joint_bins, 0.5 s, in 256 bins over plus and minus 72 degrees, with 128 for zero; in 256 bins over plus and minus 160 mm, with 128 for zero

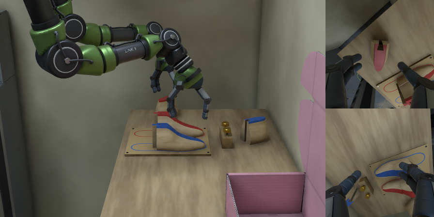R joints -24 8 87 -33 -70 -124, 546 -78 163, 1 0 -100, -88 47 -1, 85, tips 0 -52 146, 12 51 147, -12 51 146. L joints 21 11 75 40 -77 99, 544 324 114, 0 0 -100, 58 -81 0, 81, tips 0 50 146, 12 -48 147, -12 -48 147. Torso joints 816. Base. Camera 230 -1403 669, 16 93 -34, 98 -18 -2

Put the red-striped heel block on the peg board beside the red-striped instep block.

128 128 128 128 128 128 172 128 128 128 128 128 128 128 128 128 128 135 98 133 146 113 164 128 128 128 128 128 128 128 128 128 128 128 128 128
